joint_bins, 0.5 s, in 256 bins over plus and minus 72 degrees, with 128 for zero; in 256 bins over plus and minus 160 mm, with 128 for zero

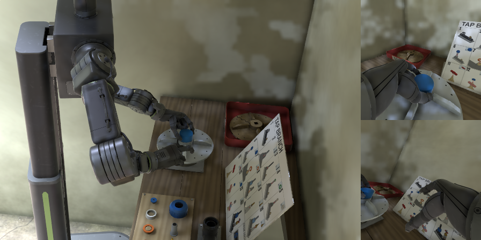R joints 48 82 -122 134 -81 -57 148, 319 -206 189, 53 46 -72, 78 7 62, 79, tips 12 -7 104, 20 83 106, 6 86 106, -8 34 55, -18 33 50. L joints -19 13 -37 118 -36 -46 101, 380 14 107, 42 -61 -68, -84 -54 -3, 30, tips 15 -10 105, 13 -68 105, 5 -38 52, -8 -36 47, -19 -35 43. Torso joints 900. Base. Camera 93 -1470 1279, 14 79 -59, 99 -13 6

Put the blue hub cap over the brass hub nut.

128 128 128 128 128 128 128 250 128 128 128 128 128 128 128 128 128 128 128 128 128 128 128 126 129 124 140 129 117 123 134 128 135 128 128 120 128 128 129 132 128 129 130 128 129 130 128 128 128 128
